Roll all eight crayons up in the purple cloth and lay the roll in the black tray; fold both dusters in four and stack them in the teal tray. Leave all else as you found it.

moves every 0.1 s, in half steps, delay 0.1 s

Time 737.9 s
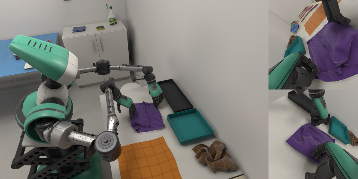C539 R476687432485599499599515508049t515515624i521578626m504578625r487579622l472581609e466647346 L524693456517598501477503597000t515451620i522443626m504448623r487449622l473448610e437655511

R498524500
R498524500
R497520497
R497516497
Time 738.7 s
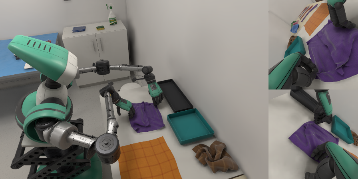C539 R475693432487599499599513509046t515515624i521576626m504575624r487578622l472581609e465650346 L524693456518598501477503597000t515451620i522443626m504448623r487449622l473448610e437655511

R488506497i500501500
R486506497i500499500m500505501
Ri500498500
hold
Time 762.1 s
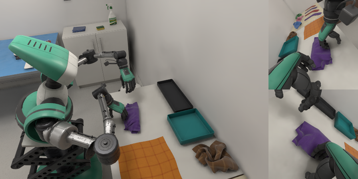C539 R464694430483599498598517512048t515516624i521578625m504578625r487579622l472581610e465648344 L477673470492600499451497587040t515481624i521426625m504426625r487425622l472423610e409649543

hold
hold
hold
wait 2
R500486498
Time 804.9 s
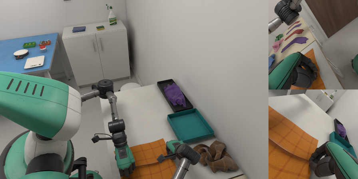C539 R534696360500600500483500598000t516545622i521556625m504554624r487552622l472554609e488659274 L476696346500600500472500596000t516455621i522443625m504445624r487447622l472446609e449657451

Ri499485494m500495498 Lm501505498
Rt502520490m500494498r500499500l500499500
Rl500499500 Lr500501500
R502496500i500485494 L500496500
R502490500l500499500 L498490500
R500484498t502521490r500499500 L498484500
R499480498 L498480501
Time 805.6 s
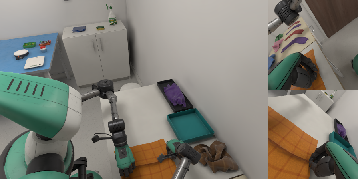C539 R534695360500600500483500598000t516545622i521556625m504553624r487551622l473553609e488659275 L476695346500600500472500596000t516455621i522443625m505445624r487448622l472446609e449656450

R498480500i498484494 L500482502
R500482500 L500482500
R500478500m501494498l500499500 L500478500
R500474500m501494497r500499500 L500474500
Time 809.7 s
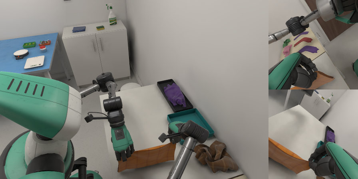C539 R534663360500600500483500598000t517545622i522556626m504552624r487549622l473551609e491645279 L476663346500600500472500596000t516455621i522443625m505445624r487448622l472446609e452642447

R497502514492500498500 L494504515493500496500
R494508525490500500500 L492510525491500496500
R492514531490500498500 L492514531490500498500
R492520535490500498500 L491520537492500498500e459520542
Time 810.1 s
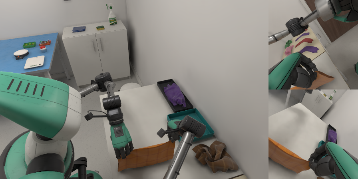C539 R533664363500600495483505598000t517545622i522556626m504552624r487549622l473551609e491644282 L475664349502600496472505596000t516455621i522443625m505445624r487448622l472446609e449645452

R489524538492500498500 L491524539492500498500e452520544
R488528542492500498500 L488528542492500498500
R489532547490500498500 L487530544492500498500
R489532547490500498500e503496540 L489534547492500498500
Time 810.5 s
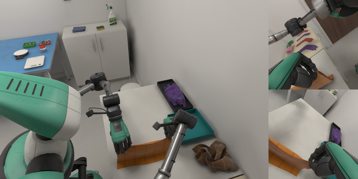C539 R531670372502599488482512598000t517545622i522556626m504552624r487549622l473551609e492644289 L473670359504599488472512595000t516455621i522443625m505445624r487448622l472446609e439650461

R489534545492500498500 L489536547490500498500
R489536545492500498500 L489538545490500498500
R487540544490500498500 L489540545492500498500
R488540542490500498500 L490540543492502498500
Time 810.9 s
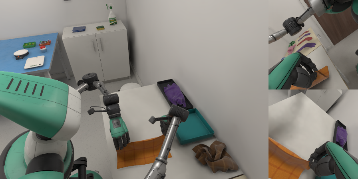C539 R529677381503598482483519597000t517545622i522556626m504552624r487549622l473551609e493645299 L471677367505598482472519594000t516455621i522443625m505445624r487448622l472446609e424655470

R490540543492500498500 L488540540492502498500
R491538539493500496500 L491538539492500498500
R491534537493500496500 L491536537492500498500
R492532533492500498500 L490532533492500498500
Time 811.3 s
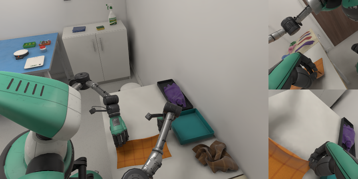C539 R527686390504597475483526595000t517545622i522556626m504552624r487549622l473551609e492646308 L469686376507597476473525593000t516455621i522443625m505445624r487448622l472446609e408657475

R491528529492500498500 L491528529492500498500
R495522521 L495522521
R496516516 L496518516
R497510512 L498512510
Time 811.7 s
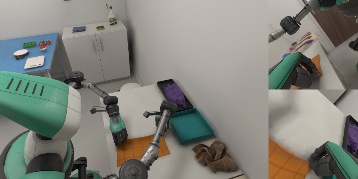C539 R526692396505595470483531594000t517545622i522556626m504552624r487549622l473551609e490648317 L467692382509595471474531591000t516455621i522443625m505445624r487448622l472446609e398656476

R498506508 L498508508
hold
hold
hold
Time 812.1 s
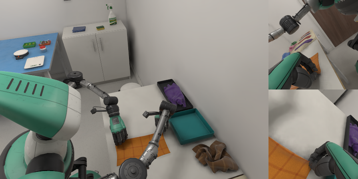C539 R525694398505595470483531594000t517545622i522556626m504552624r487549622l473551609e489648318 L467694384509595471473531591000t516455621i522443625m505445624r487448622l472446609e397655476

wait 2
L500498500498500500500
R500498500498500500500
hold
L498500500
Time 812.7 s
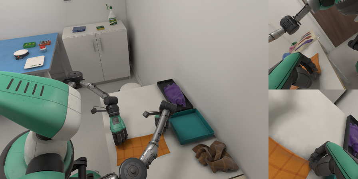C539 R525694398505595469483531594000t517545622i522556626m504552624r487549622l473551609e489648318 L467694384509595470473531591000t516455621i522443625m505445624r487448622l472446609e396655476

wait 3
Rt501518491i498486494m500495498r500501500l500501500 Lt502484493i498513495m500504499r500499500l500499500
R497498503t500506497i498493497m500501499r500506500l499505500 L500498502t501495498i499507498m499500500r500495500l500496500
Rt499492501i499502499m500507500r500511500l499510500 L499498504t500508502i499499500m500495501r500491500l500493500
R499498504t498491502i499501499m500505501r500507500l500505500 L499498506t500511503i500498500m500495501r500493500
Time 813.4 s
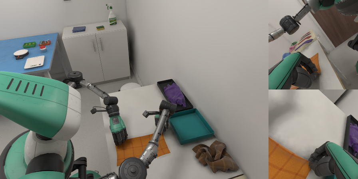C539 R525694398506595469483531593000t517545622i522556626m504553624r487551622l473553609e489648319 L467694384509595470473531591000t515455621i521443625m504445624r487447622l472445609e396655476

R499498504t499484503i500506500m500510502r500509500l500507500 L499498506t500518503i500491500m500490501r500491500l499490500
R499498506t499485502i500511501m500510501r500510500l500510500 L499498506t500514502i500490501m500491501r500491500l500492500
R499498506t500490500l500510500 L499498506t500508500i500493500l501492500
R499496506i500505500l500507500 L499498506l501496500
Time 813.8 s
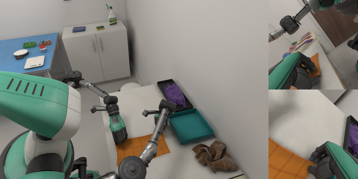C539 R525694399506595469483531593017t515531625i521562625m504563626r487563622l472563609e489648320 L467694385509595470474531591021t515471624i521435625m504435625r487436622l472434609e395655477

R498488508 L498490508
R496482509e498484508 L496482507
R496480509e498480508 L496478509
R499478504502502500500t500497501i500503500m500503500r500503500l500503500e500482502 L498478510502498500500t500503500i500497500m500497499r500497500l500497500
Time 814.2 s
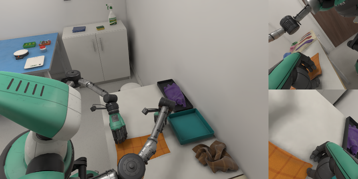C539 R524692401506595469483531593026t515526624i521567625m504567625r487568622l472570609e488646322 L466692387509595470473531591026t515474624i521433625m504432626r487432622l473430609e394653477

R499470485506510501500 L503474511505490503500
R500464465510520502500t500498500 L507472514509480506500m500498500
R501462453512526503500 L507470512508474508500
R501460453513526505500 L509468514510474509500
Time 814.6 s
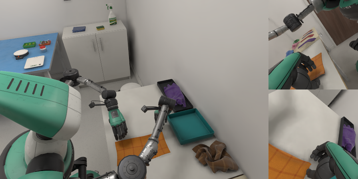C539 R524686398503596473490528596031t515524625i521570626m504570625r487570622l472572609e490643316 L467687390509596474466527590031t515476624i521430625m504430625r487429622l473428609e392651477

R501460455513526505500 L509468514510474509500
R499464454511526505500 L511470513509474506500
R492476447510528502500e501494418 L516476510506470508500
R485488443508530500500 L523482508504466509500
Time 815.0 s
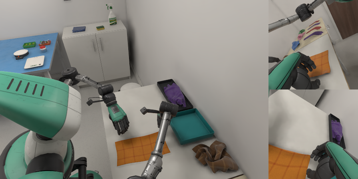C539 R524677389496598482509518598032t515524624i521570626m504570625r487571622l472573609e493643299 L469680393507598482447519583032t515476624i521430625m504430625r487429622l473428609e392649477

R482492440508530500500 L528486505504464509500
R479492441508530502500 L528486505504464509500e531498499
R479494441508532502500 L527486507502464509500
R479492441508532500500 L525486506502464509500
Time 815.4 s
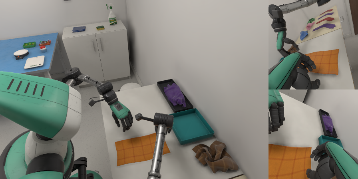C539 R520675376493599490532511594032t515524624i521570626m504570625r487571622l472573609e491643280 L474677395504599487426512566032t515476624i521430625m504430625r487429622l473428609e397649477

R482494440508530500500 L526488504503464511500
R482492440508530500500 L528486505504464509500
R481492442506530501500 L528486505502464509500
R479492441506530501500 L524486504502466509500
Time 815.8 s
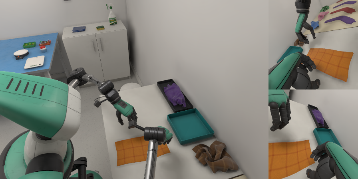C539 R516674365492600498551506586032t515524624i521570626m504570625r487571622l472573609e485644264 L479674396500599489412505547032t515476624i521430625m504430625r487429622l473428609e406650476

R479492441508530500500 L516492504503480505500
R480494446508528500500 L504496501502494500500
R488496466504518501500
hold
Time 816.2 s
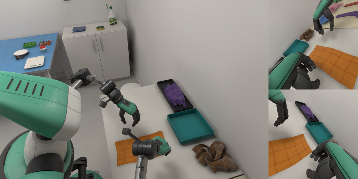C539 R512672351493599507571500570032t515524624i521570626m504570625r487571622l472573609e476644250 L484672397497599490404500529032t515476624i521430625m504430625r487429622l473428609e412650475

hold
hold
R489512512500500498500t500498500i500502500m500502500r500502500l500502500 L510514492498498500500t500502500i500498500m500498500r500498500l500498500
R480526524502502499500e506502508 L522526487499496498500
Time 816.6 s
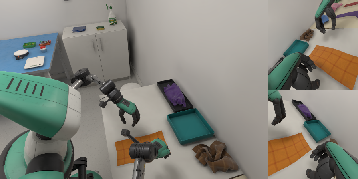C539 R511672350493599508573500568032t515524624i521570626m504570625r487571622l472573609e475644249 L483672397497599490404500529032t515476624i521430625m504430625r487429622l473428609e412650475

R478532530502504499500 L527532484499496498500
R478530530502504499500 L527532484497496497500
R476532529502504499500 L525532483497496495500
R477530527505504497500 L525530483
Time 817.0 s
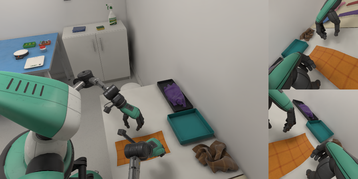C539 R508677355494599509574498567035t515522624i521572626m504572625r487572622l472574609e477645251 L488678394499599489404502526035t515478624i521428625m504428625r487427622l473426609e417653473

R477530527505504497500 L525530483499496498500
R479530528 L524530485497496497500e518510492
R485532521e511510515 L517532488
R491534512 L510532492
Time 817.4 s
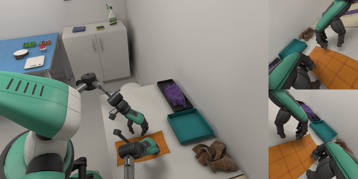C539 R503684361496599512576495565035t515522624i521572626m504572625r487573622l472574609e480648255 L494685391501599487403504524035t515478624i521428625m504428625r487427622l473426609e421656471

R496532507 L506530491500500498500
R494534507 L504532491
R497524505 L503524495
R500514502 L500516500
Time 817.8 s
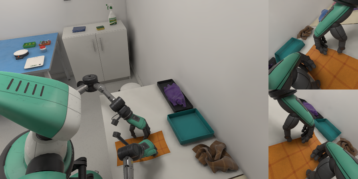C539 R501693364496599512576495565035t515522624i521572626m504572625r487573622l472574609e481651257 L496693389502599487403505524035t515478624i521428625m504428625r487427622l473426609e422659470

R500510500 L498510501
R500510500 L498510500
hold
R500504498500502500500 Lt500501501
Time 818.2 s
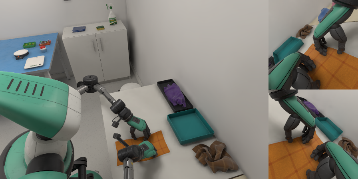C539 R501695365496599512576495565036t515522624i521572626m504572625r487573622l472574609e481652257 L497696389502599487403505523035t515478624i521428625m504428625r487427622l473426609e422660470

hold
hold
Rt500499501
Rt500501501i500498500m500498500r500498500l500498500 Lt501499500i500502500m500502500r500502500l500502500
Rt501507499i500495499m500498499r500494500l500494500 L500506500t501493499i500503500r500506500l500506500
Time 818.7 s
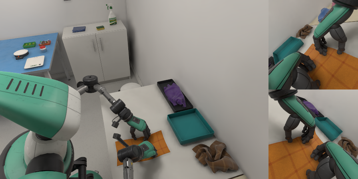C539 R501695364496599512577495564035t515522624i521572626m504572625r487573622l472574609e481652257 L496696388502599487403505524035t515478624i521428625m504428625r487427622l473426609e422660470

Rt501516496i500491498m500495498r500493500l500493500 L502506500t501485497i500507499m500504499
Rt501518496i499491498m500495499 L502506500t502481495i500509498m500505498r500505500l500504500
R501502502t500509498i500496499l500497500 Lt501489498i500506499m500504499r500504500l500503500
Rt500500501r500497500l500497500 Lt500499500i500502500r500504500l500503500
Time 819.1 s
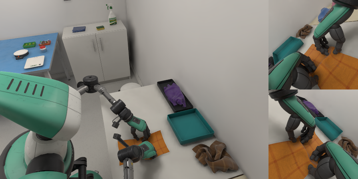C539 R501696365496599512577495564013t516537621i521563624m504568624r487566622l472568609e481653257 L497696388502599487403505524013t516462621i521436624m504433624r487433622l472432609e422660470

Rt500495502i500501501m500498501r500497500l500497500 Lt499505502i500499501r500504500l500503500
Rt500495502 Lt499505502m500501501l500503500
Rt500495501i500501501m500500501r500500499l500500499 Lt499505502i500498501m500500501r500501500l500501500
Rt499494502i500502501m500500501r500503500l500504500 L500502500t499507502m500500501r500498499l500497500
Rt499494502 Lt499508502
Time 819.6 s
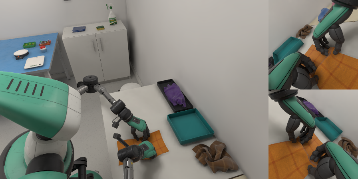C539 R501696365496599512577495564017t516533623i521564625m504566625r487563622l473564609e481653257 L497696388503599487403506524015t516465623i521436625m504434625r487436622l472436609e422660470

R502502500t499494501m500499500 L502504500t499508502r500497499
Rt499498501i500498500m500497500r500499500l500498500 Lt500504501i500502500m500502500r500501500l500501500
Rt500506498i500497499m500498499r500495500l500494500 Lt500498500m500501500r500506500l500505500
Rt501513496i500493498m500497499 Lt501490497i500506498m500502499
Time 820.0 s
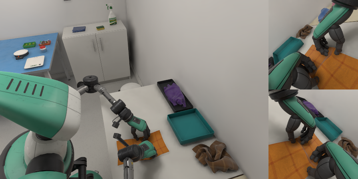C539 R501695365496599512577495564020t515530624i521565625m504565625r487565622l472568609e481653257 L497696388503599487403506524019t515469624i521435625m504435625r487434621l472432609e422660470

Rt501518495i500492498m500496499r500496500l500496500 Lt501484495i500509497m500504498l500504500
Rt501512496m500497499 Lt501488496i500506498m500503499
Rt500505499 L500502500t500495499
Rt500504499i500497499m500497500r500498500l500498500 Lt500495498i499504499m500503500r500501500l500501500
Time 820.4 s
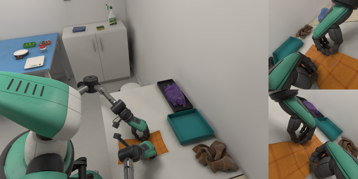C539 R501696365496599512577495564002t516543621i521558624m504562624r487560622l473562609e481653257 L497696388502599487403506524004t516458621i521441624m504437624r487440621l472438610e422661470

Rt500506498i500495499m500497500 Lt501487494i499509497m500505499
R502500500t501510496i499493498m500496499r500498500l500498500 L502502500t502485494i499510497m500506499r500502500l500501500
Rt502515493i499490496m500495498r500498500l500498500 Lt502486494i500510497l500501500
R501502502t502516493i499489496m500495499 Lt502486494i500511497m500505499r500502500l500502500
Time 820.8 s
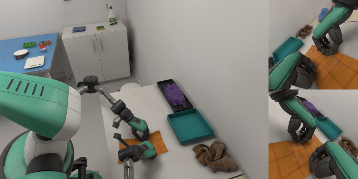C539 R501696365496599512577495564000t516544621i521558624m504559624r487558622l473560609e481653257 L497696388503599487403506524000t516455620i520442624m504440624r487441621l472439609e423661469

Rm500496499 L502502500t502485493i500512496m500505498r500502500l500503500
R501500502t502516493i500488496m500496499r500499500l500499500 Lm500505498r500502500
Rt502517492i500487495m500495498r500498500l500498500 Lt501484492i499513495m500505498r500502500l501502500
Ri499486495
Rt502517492i499486495
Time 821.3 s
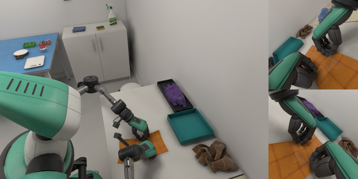C539 R502696365496599512577495564000t516546621i521559625m504558624r487556622l473557609e481653258 L498696388502599487403506524000t517454620i521442624m504442624r487444621l472442610e423661469

Lr500501500
Rr500499500l500499500
Rt502518491m501495498 Ll500501500
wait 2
R502496500 L500498500m500505498
R502490500 L500492500
R502486500m500495498 L500488500
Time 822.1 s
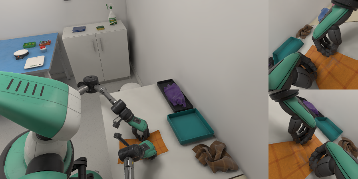C539 R502695365496599512577495564000t516546621i522559625m505557624r487554622l473556609e481653258 L498696388502599487403505523000t517454620i521442624m504442624r487445621l473444609e423661469

R502484500i499486495 L500484500
R502480500 L500480500t502484493
R502478500 L500476500
R502476499i498487495r500499500l500499500 L500474500i499514495r500501500
